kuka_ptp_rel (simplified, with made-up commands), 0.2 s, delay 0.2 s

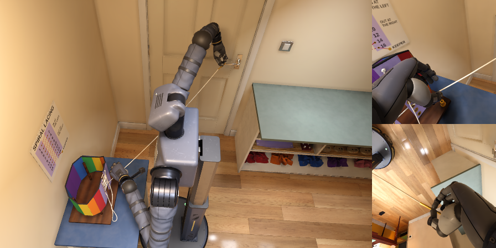R joints 27 141 -115 70 140 -80 -27, -211 -621 552, -49 77 -41, -4 -49 -87, 0, tips 18 37 106, 19 52 108, 7 44 67, -10 41 60, -21 40 54. L joints 1 24 -55 117 11 -35 26, 328 -83 208, 5 -50 -86, -74 56 -37, 26, tips 15 -26 125, 21 -67 125, 4 -68 125, -12 -68 122, -28 -70 109. Torso joints 923. Base. Camera 46 649 1600, -4 -61 -79, -100 -3 7

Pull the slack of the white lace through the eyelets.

R: GRIP(0.1)
L: PTP_REL {A1 -0.77, A2 -1.64, A3 0.00, A4 -3.24, A5 -1.76, A6 2.74, A7 -0.47}
L: GRIP(26.1)
